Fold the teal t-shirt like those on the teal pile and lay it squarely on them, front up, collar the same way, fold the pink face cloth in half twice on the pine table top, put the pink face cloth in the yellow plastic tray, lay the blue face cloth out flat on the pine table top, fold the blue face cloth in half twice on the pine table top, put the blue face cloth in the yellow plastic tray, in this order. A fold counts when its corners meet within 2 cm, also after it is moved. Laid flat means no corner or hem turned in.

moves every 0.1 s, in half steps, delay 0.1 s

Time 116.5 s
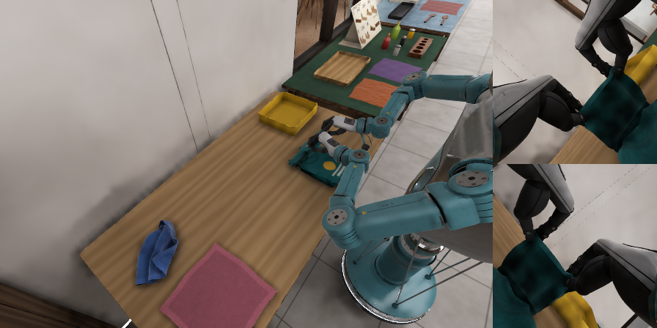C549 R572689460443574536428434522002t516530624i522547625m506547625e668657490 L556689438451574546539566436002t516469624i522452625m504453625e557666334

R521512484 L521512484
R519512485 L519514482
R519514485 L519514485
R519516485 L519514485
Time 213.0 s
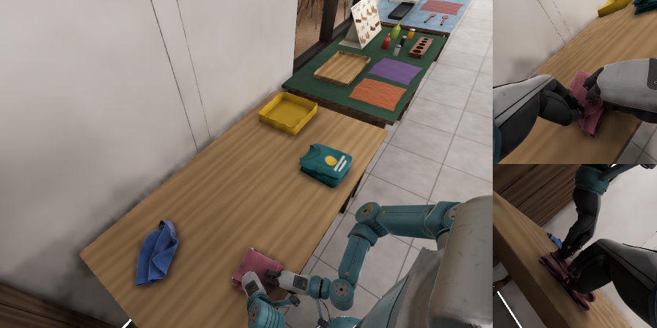C549 R506723315441576529426435520013t515533624i521561625m504561626e595699357 L495719309511598514555506417000t515460624i521453624m505449626e480674211

L510502493502500499500
L508502494
hold
L502500499
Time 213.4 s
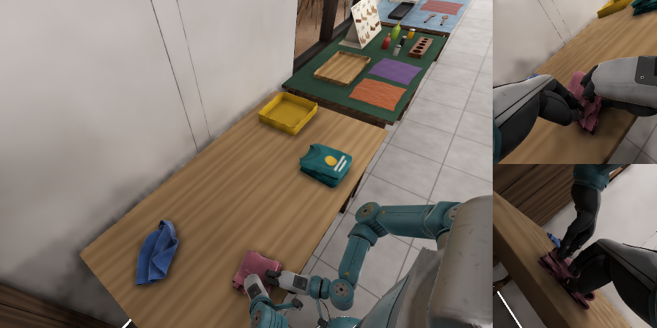C549 R506723315441576529426435520013t515533624i521561625m504561626e595699357 L496719308512598515555506417000t515460624i521453624m505449626e481674210

hold
hold
L502500499497492500500e497498510
L503502500496482498500
L503502500496480498500
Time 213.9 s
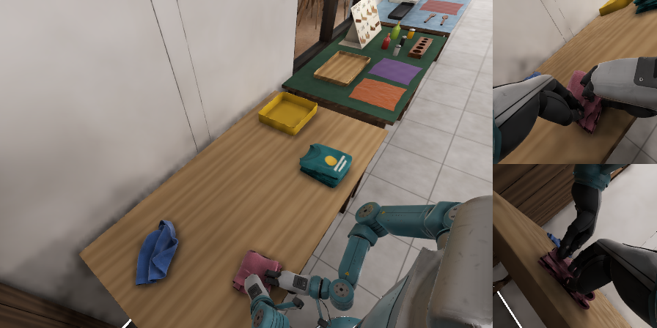C549 R506723315441576529426435520013t515533624i521561625m504561626e595699357 L496719307511598515559505419000t515460624i521453624m505449626e481674210

L503504500493482498500
L501504502493484498500
L500506500494484499500
L500508500494486499500
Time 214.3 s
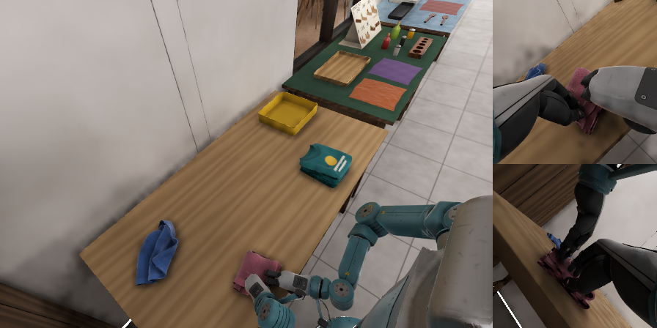C549 R506723315441576529426435520013t515533624i521561625m504561626e595699357 L497720307511599512569501428000t515460624i521453624m505449626e481676215

L500508500492486499500
L500510500489488496500
L500510500489490496500
hold
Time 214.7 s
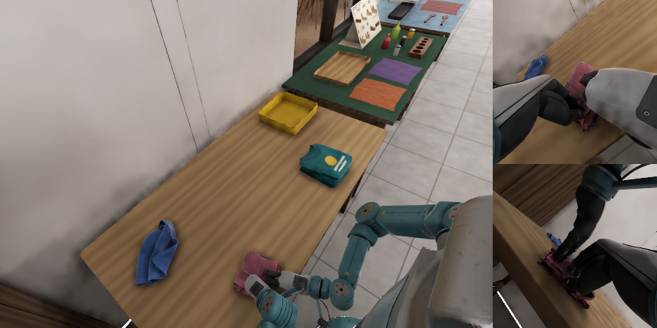C549 R506723315441576529426435520013t515533624i521561625m504561626e595699357 L497722307512599507576495435000t515460624i521453624m505449626e482678219

hold
hold
L502502499499500498500t503473487
L505502496498498497500t502484493i499504498m500502497
L506500495496498495500t501504499i500488501m499489500
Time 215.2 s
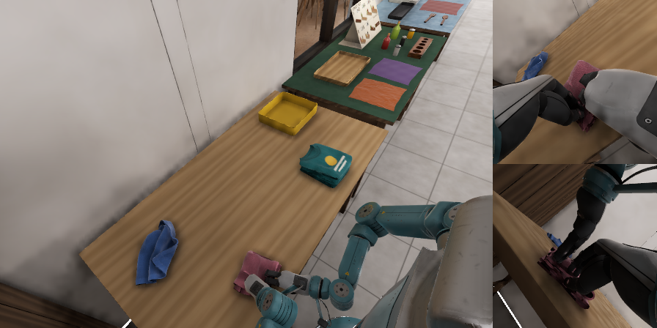C549 R506723315441576529426435520013t515533624i521561625m504561626e595699357 L497722307513599505577493436000t515460624i521454624m505449626e482679220

L508500497498498497500t500518501i500477502m499484500
L506500498498498497500t500523501i501477501m499480500
L505500496498498497500t500517501i500478500m500485500
L505500496498498497500i500482498m500490499
